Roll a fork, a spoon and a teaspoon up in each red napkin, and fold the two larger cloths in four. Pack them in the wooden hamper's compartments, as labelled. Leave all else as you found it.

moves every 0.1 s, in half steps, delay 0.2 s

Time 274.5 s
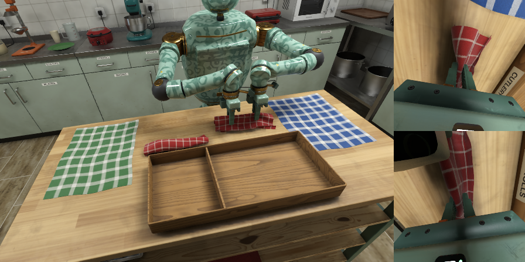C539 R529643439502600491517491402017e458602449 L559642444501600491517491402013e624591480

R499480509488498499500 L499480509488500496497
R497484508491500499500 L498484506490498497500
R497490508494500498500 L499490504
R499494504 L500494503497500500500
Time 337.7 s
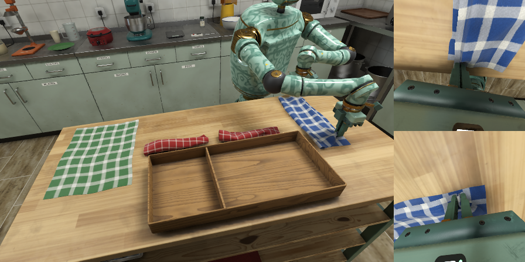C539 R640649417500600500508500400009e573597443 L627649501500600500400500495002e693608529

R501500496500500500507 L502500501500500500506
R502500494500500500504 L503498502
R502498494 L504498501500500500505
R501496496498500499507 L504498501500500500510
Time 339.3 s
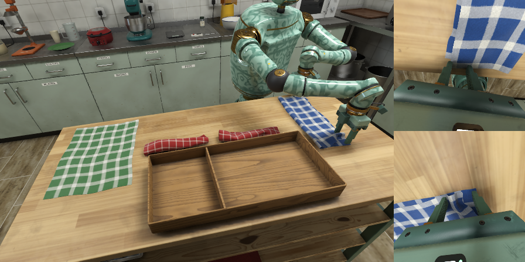C539 R641649412500600501508501400058e576597444 L630650501500600500400500495033e695609531

hold
hold
hold
R499490502 L502488501
R499482502 L502472501498498499503
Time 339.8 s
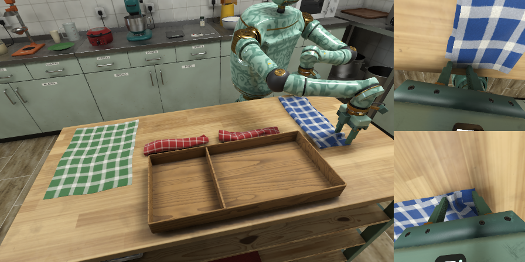C539 R641649412500600500508500400058e577596444 L631650501500600500400500495034e695609531

R499472502498498499500 L503458500
R499466502498498499503 L504452498500498500500
R497464500 L507462497500488500500
R497466500 L509474494500478500505
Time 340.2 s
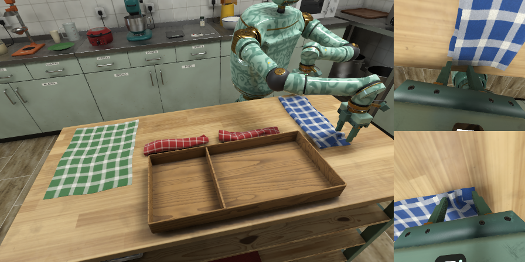C539 R641646412500600500509500400058e576595444 L631644501500600500400500494037e696604529

R493474503 L511480488500472500500
R486478505500500500504 L512482484501468498500e504480498
R477482508 L511484481501468498500e504482498
R470484511 L512486477500468500505
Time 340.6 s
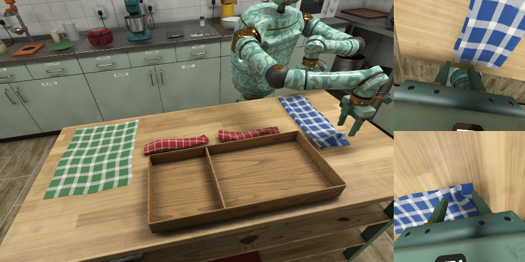C539 R640639412500600500509500400059e575591443 L633638500500600499402500480042e699596528

R465486514 L514488473500468500500
R460486518 L515490472500468500503
R456486523 L515490469500468500500
R455488524502500501503 L513492468498468499503
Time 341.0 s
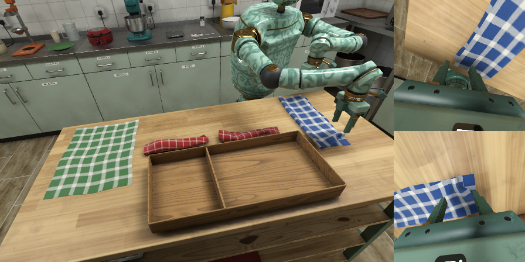C539 R634635414501600499509499400062e567590441 L636635494500600500410500456047e699592528

R455490524 L513494468498470499500
R457490526 L512494467500470500500
R461492526 L510496465500468500500
R467496528 L509498467500468500504
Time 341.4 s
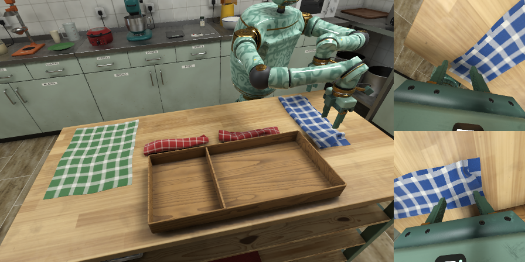C539 R625633419500600500509500400065e556589439 L639633487500600500423500436053e699588527

R473498530 L506500467500468500500
R478498531 L503500465498468499500e485498489
R481498530 L501498464498468499500e482498487
R482500532 L500500463500468500504
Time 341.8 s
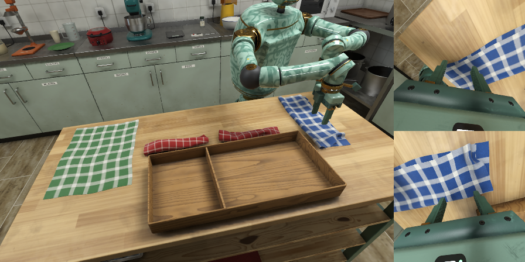C539 R617632425500600500509500400065e547588439 L642633480500600501441501419057e697585525

R484502533 L498500462500468500500
R484502536 L496500458498470499500
R483504537 L494502456498470499500
R485504538 L493502458500468500503
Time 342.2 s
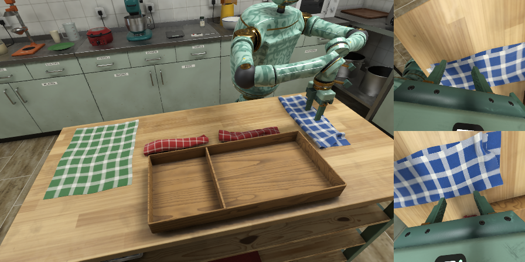C539 R613632432500600500509500400065e542588440 L642633471500600501463501407061e693584522

R485506538 L493504455500468500500
R486506539 L491504454497468500500
R488508538 L489504457497472500500
R491508536 L489504460498476499500
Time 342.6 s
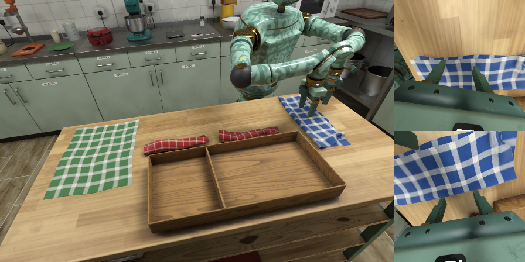C539 R610633440501600500509500400065e538587440 L641634461500600501487501401064e685583518

R495506528 L493504468498480499500
R496504519 L494504478500486500503
R497502510 L497502490500492500500
hold
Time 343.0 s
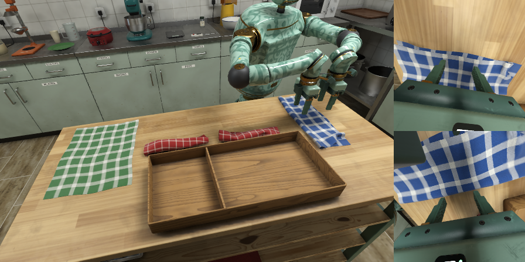C539 R608635447501600500509500400065e536588441 L639635453500600501506501400064e677583514

L500498500
hold
hold
hold
R502504501 L499506502
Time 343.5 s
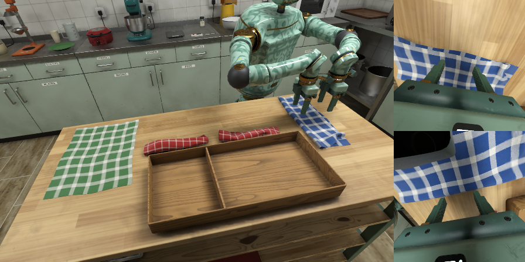C539 R608636448500600500509500400065e536588441 L638635451500600501509501400067e675583513

R502512501 L499512502
R500520500499498502500 L500520500499500502500
R501524498 L500526500499498502500
R503530500500498500500 L500530500
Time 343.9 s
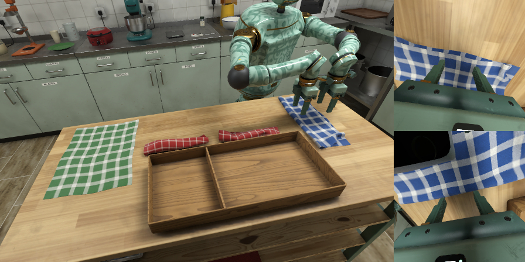C539 R608638448500600500509500400065e536589441 L638637451500600501509501400067e675584513

R501532498 L499532502498498499500
R501530498500498500500 L497530500
R500526500e499524504 L498528499
R500520500 L500522500
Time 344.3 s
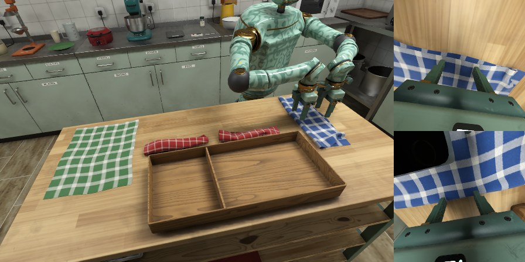C539 R608644448500600500511500401065e536593441 L638644451500600500511500401067e675588514

R501514498 L499514502
R500508500 L499506502
R499502502
hold
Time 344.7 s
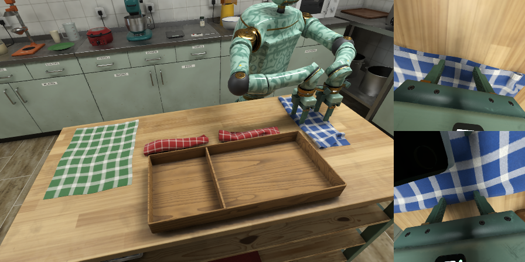C539 R609649447500600500511500401065e537596442 L638649451500600500511500401067e674591514

hold
R500500500 L499500502
R500504500 L499504502
R499506502 L500506500500498500500
R499506502 L500506500500498500497
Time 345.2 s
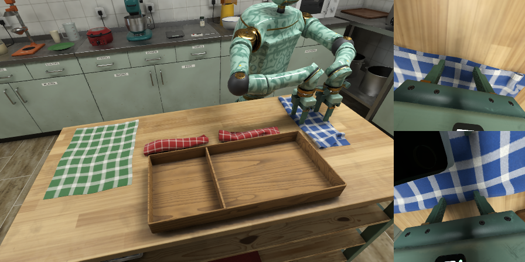C539 R609649447500600500511500401065e537597442 L638649451500600500511500401067e674591514

R499506502 L499506502500500500509
R502506501
R502508501 L502506501
R499508502
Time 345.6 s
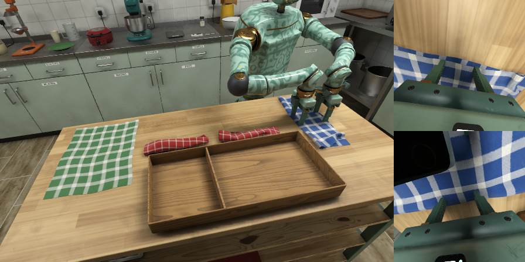C539 R609650447500600499511499401065e536598442 L638650451500600500511500401065e674592514

L500508500
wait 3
L500506500
R499506502
R499506502502500501494 L500506500500500500493
hold
hold
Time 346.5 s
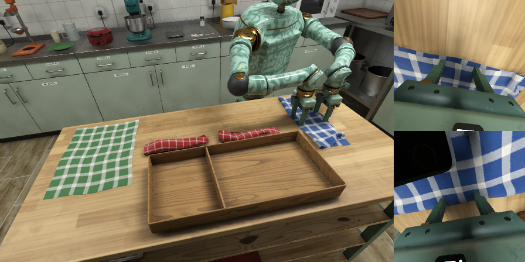C539 R609650447500600499511499401065e536598442 L638650451500600500511500401065e674592514

hold
R500508500500500500495 L502506501500500500496
hold
R499506502
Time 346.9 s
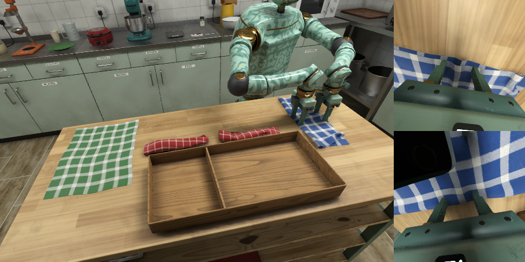C539 R609650447500600499511499401059e537598442 L638650451500600500511500401059e674592514

hold
R499508502502500501495 L500508500500500500494
hold
L500506500
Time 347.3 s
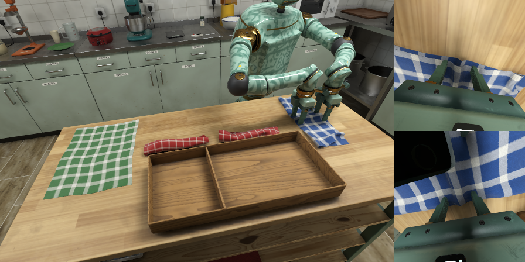C539 R609650447500600499511499401050e536598442 L638650451500600500511500401049e674592514

R500506500
R500506500500500500494 L500506500500500500495
R499508502
R499508502
hold
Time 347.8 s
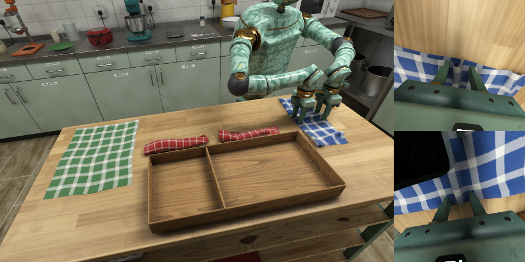C539 R609650447500600499511499401044e537598442 L638650451500600500511500401045e674592514

R499506502502500501495 L501508498500500500494
hold
R500508500 L502506501
hold
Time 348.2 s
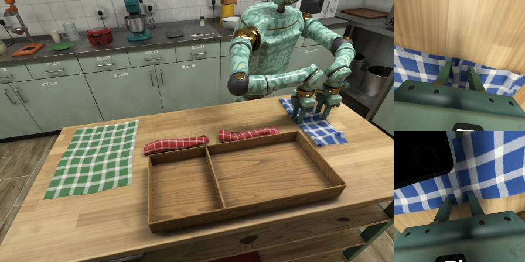C539 R609650448500600499511499401039e537598442 L638650451500600500511500401039e674592514

R500508500502500501495 L500506500500500500496
L500508500
hold
R499506502
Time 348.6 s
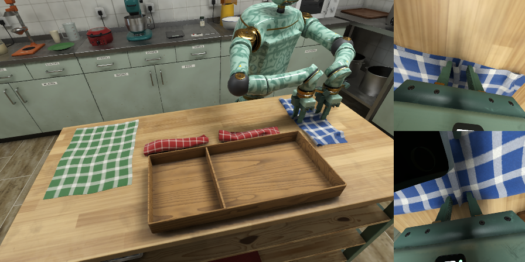C539 R609650447500600499511499401034e537598442 L638650451500600499511499401035e674592514

R499508502500500500494 L501506498500500500493
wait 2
L502508501
R499506502502500501495 L502508501500500500496
hold
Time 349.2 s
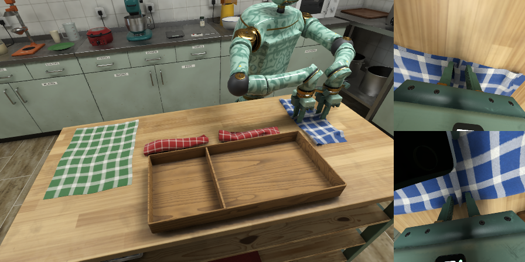C539 R609650447500600499511499401029e537598442 L638650451500600499511499401028e674592514

R500508500
L500506500
R500508500500500500494 L500506500500500500493
hold
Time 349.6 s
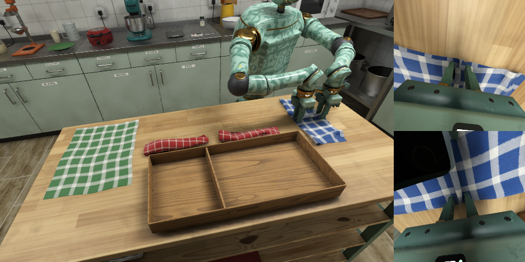C539 R609650448500600499511499401024e537598442 L638650451500600499511499401025e674592514

L502508501
hold
R499506502502500501494 L501508498502500501495
hold
R500500500500500500500 L500500500
